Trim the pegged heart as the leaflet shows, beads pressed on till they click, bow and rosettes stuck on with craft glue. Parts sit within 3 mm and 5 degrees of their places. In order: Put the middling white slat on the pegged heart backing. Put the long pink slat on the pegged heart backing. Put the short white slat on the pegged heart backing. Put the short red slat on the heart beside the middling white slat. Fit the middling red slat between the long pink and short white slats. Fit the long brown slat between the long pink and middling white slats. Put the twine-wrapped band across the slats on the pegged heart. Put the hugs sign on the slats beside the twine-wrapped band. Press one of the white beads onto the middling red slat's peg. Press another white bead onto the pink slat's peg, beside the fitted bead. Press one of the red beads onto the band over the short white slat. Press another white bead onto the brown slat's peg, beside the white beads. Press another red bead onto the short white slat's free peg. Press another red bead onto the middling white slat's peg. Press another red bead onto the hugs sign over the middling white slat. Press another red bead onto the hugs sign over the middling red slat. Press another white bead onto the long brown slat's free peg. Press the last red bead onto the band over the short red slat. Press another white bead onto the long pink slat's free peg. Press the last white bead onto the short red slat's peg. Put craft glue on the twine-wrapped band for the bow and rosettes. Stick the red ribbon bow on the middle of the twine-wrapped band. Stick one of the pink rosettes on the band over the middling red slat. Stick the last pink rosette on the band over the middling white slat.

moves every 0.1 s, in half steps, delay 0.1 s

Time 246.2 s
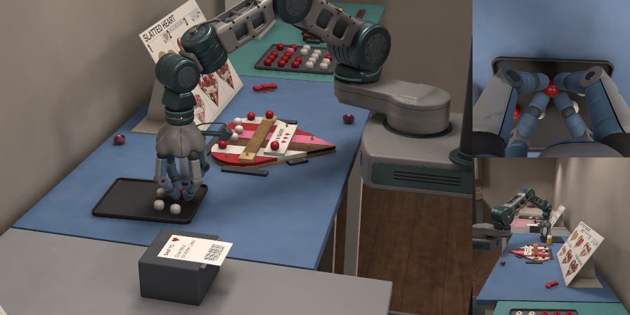C524 R472685622500600500419500441016t500483657i518500657m500517657r483500657e525593661

R561450557
R585468577
R598476589
R599478591
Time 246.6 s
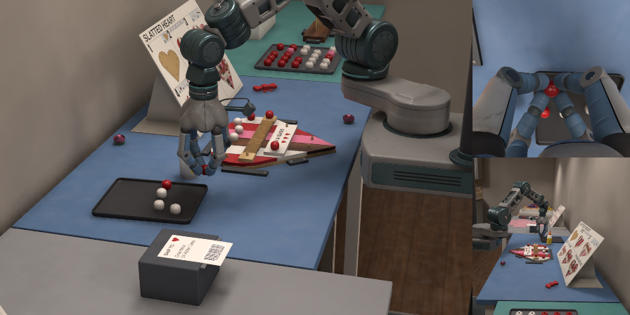C524 R485676635499600500419499441016t500483657i518500657m500517657r483500657e537582671

R596480594e593456574
R589484600
R584488607
R577492610
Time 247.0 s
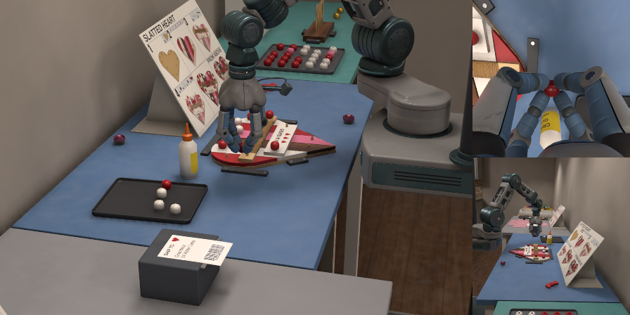C524 R505672655499600499419499441016t500483657i518500657m500517657r483500657e556572686

R570498616
R562502620
R554508623
R546510626
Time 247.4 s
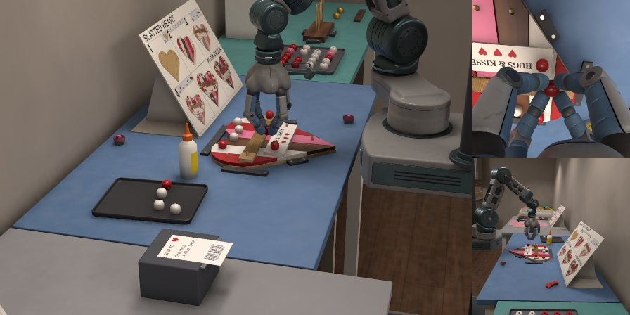C524 R519672679499600499419499441016t500483657i518500657m500517657r483500657e573566699

R542512627
R540514626
R535514611
R528516591
